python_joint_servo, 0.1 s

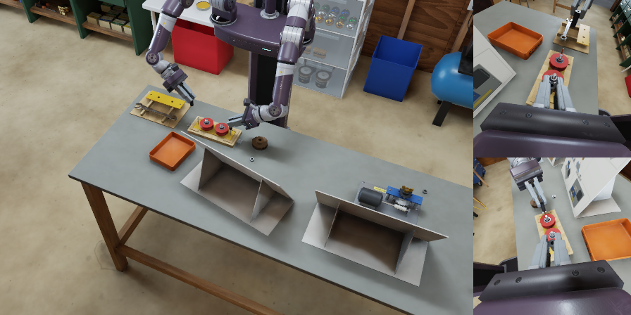R joints 14 37 40 66 -116 -64 -138, 531 -119 160, 15 80 -58, 98 -18 0, 14. L joints 9 44 50 52 -108 -63 -142, 537 73 102, 15 -83 -53, -98 -18 0, 13. Torso joints 786. Base. Camera 1767 636 1452, -60 -26 -76, -41 91 1
right.servo_j([0.242, 0.644, 0.706, 1.146, -2.017, -1.117, -2.414])
right.gripper.move(0.014)
left.servo_j([0.158, 0.770, 0.874, 0.906, -1.890, -1.102, -2.474])
left.gripper.move(0.013)
torso.move(0.786)
base.move(0.000, 0.000, 0.000)

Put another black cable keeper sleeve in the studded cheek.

right.gripper.move(0.000)
left.servo_j([0.157, 0.785, 0.873, 0.897, -1.887, -1.099, -2.480])
left.gripper.move(0.000)
